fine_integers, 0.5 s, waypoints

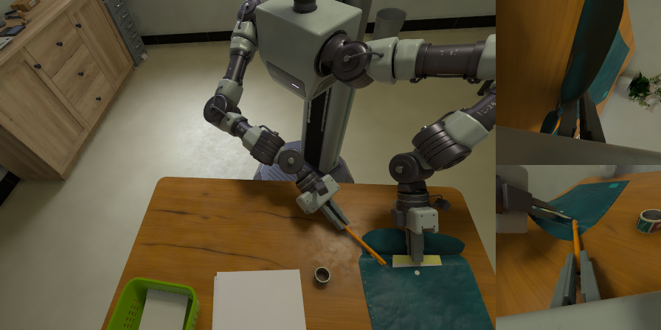R 322 445 765, -2 90 -43, 100 2 0, 9. L 270 605 770, 44 59 -67, 40 54 74, 7. Camera 640 561 1450, -30 -53 -79, -78 61 -12
32206,44492,76463,-15118,-15395,-9569,870,27013,60483,76978,8433,25234,11180,708

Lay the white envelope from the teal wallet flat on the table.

32196,44492,76387,-15177,-15459,-9512,34,26965,60520,76269,8407,25172,11262,0
